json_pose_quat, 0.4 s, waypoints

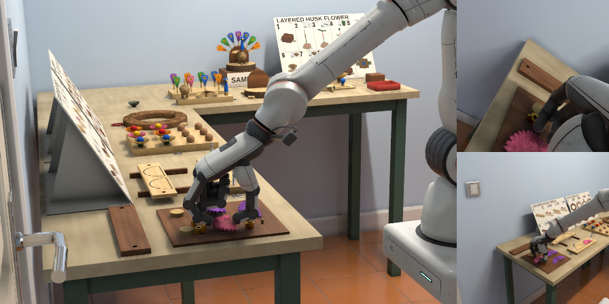R 574 -35 11, 2 -1 -100, 99 -12 2, 21, tips 24 36 155, 24 97 156, 9 61 100, -14 57 89, -30 56 81. Base. Camera 905 1393 562, -23 -94 -26, -97 24 -3
{"arm": {"position": [0.574, -0.035, 0.011], "rotation": [0.011, 0.749, 0.663, 0.005], "gripper": 0.021, "thumb": [0.024, 0.036, 0.155], "index": [0.024, 0.097, 0.156], "middle": [0.009, 0.061, 0.100], "ring": [-0.014, 0.057, 0.089], "little": [-0.030, 0.056, 0.081]}, "base": [0.000, 0.000, 0.000]}

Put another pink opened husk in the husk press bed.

{"arm": {"position": [0.575, -0.035, 0.013], "gripper": 0.006, "thumb": [0.025, 0.041, 0.153], "index": [0.025, 0.092, 0.154], "middle": [0.009, 0.061, 0.093], "ring": [-0.014, 0.058, 0.082], "little": [-0.030, 0.058, 0.075]}}
